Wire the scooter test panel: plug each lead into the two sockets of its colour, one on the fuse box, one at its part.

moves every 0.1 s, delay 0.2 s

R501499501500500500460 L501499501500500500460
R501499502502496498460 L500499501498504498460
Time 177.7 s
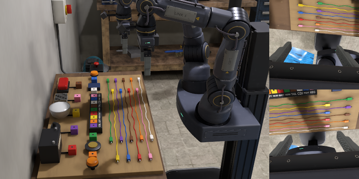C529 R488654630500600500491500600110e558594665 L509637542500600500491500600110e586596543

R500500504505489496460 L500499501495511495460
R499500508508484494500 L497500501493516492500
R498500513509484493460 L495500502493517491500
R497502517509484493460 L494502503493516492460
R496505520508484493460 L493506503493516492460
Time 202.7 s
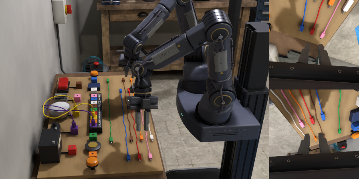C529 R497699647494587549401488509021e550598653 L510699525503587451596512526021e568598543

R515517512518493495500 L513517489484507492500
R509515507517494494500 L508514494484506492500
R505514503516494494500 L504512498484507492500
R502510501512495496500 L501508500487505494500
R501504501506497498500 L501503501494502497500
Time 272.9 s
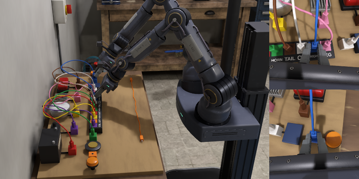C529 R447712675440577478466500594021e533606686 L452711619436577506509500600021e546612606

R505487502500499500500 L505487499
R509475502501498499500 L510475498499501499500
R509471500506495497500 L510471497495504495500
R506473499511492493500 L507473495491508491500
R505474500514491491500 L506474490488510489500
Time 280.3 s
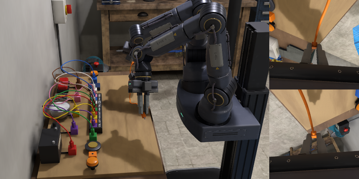C529 R498688666492586551405477523012e573603629 L509688545501586449590521538012e571595554

R491486446486510509500e508503495 L488485484512490510500
R488490446487510509500e502505491 L485489484511491511500
R485493446487510509500e498507488 L482493483510491511500
R483496446487509509500e495509485 L479495483510491510500
R480498446487509509500e492511484 L477497483511491510500
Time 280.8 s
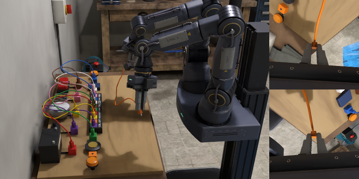C529 R495678636484594530418470548012e579604626 L503678535490595470575527560012e582595546

R479498447487509509500e490512484 L476497483511492510500
R478498449488509508500e489513484 L475498483510492510500
R476498448487509509500e487514483 L473497484510491511500
R474498450487509509500 L472498485511491511500
R473498451487510509500 L471498485511491511500
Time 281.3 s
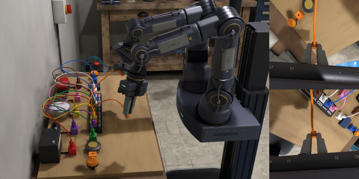C529 R485677610474595514430471566012e576610619 L492677527478596485561526575012e578596545

R472498453486510510500 L470498486511490511500
R473499457486510510500 L470498488512490511500
R475502464486510510500e490518485 L472502491512491511500
R475508469486510510500 L474507493512490512500
R477517477486510510500 L477516496511490512500
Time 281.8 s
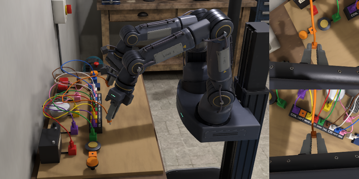C529 R469677582458591497450480584012e568619609 L474677518459591500540518590012e567599543

R480524484487510510500 L480524498511491511500
R483531491487511510500 L484532501512491511500
R487536495487510509500 L488536502511491511500
R493539499491507507500 L493538502507493508500
R498537502496503504500e497514491 L498536502503496503500
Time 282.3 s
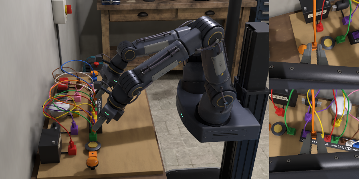C529 R458689572442580485470495595012e566628603 L463689516441580510522504598012e560604536

R500531502e495512493 L500531502501499501500
R501524502499500500500e494509495 L501524502
R501513501 L501513501
hold
hold
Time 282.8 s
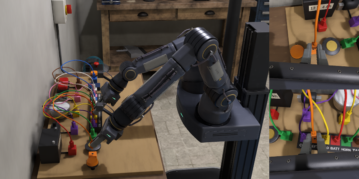C529 R457706572437576483474500597012e565633599 L461706516436576511517500599012e555610529

hold
hold
hold
hold
L501498502
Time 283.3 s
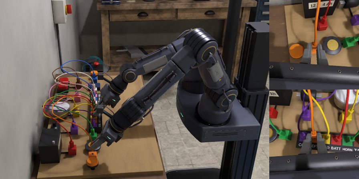C529 R457706572437576483474500597012e565633599 L461706516436576511517500599012e555610529

hold
hold
hold
hold
R501504501 L501503500
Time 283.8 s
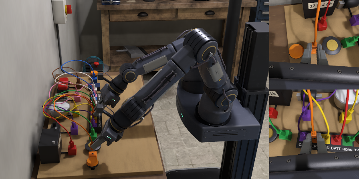C529 R457706572437576483474500597012e565633599 L461706516436576511517500599012e555610530

R501508501 L500507500
R501510501 L500508500
R501508501 L500507501
R501510502 L501509501
R501513501 L501512501
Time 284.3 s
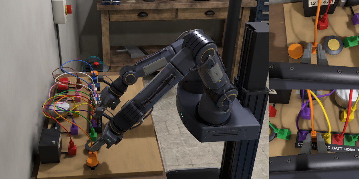C529 R457710572437576483474500597012e564634599 L461709516436576511517500599012e554612528

R500517501 L501516501
R500520501 L501520501
R500519501 L501518501501500498500
R501516501 L501516501
R501508501 L501508501
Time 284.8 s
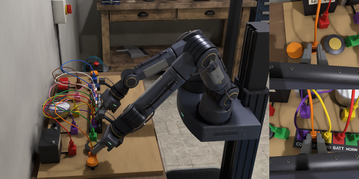C529 R457712572435574482474500597012e563635599 L461712516434574511517501599012e554614524

R501500501 L501499501
R501498501 L501497501
R501497502
hold
hold
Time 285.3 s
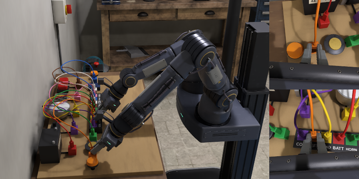C529 R457712572437576483474500597012e563635599 L461712516436576511517500599012e553613527

hold
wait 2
R501498501500500500510 L502497501500500500510
R501498501500500500506 L502497501500500500506
hold
hold
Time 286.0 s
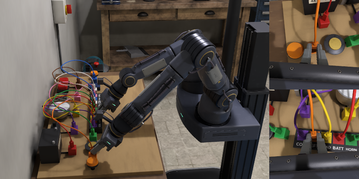C529 R456712572438576483474500597012e563635599 L461712516437576511517500599012e553613527

hold
hold
R506495502 L506496501
R516485505 L515486500
R526474507e528485504 L526475498
